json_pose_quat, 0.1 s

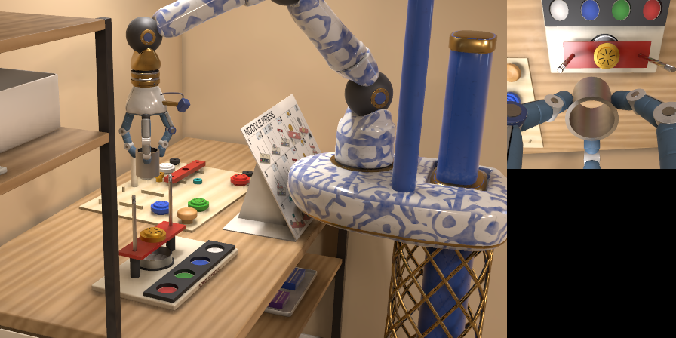R 461 348 252, -1 0 -100, 56 83 -1, 45, tips 0 -30 146, 27 16 146, -26 16 146. Base. Camera -262 1713 725, 32 -90 -31, -94 -34 3
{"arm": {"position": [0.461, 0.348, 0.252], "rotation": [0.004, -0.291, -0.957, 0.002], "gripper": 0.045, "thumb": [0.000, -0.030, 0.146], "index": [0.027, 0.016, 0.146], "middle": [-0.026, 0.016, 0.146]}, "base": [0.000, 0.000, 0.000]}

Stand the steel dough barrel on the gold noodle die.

{"arm": {"position": [0.441, 0.372, 0.220], "rotation": [0.005, -0.290, -0.957, 0.000], "gripper": 0.030, "thumb": [0.000, -0.016, 0.142], "index": [0.010, 0.005, 0.139], "middle": [-0.011, 0.007, 0.140]}}
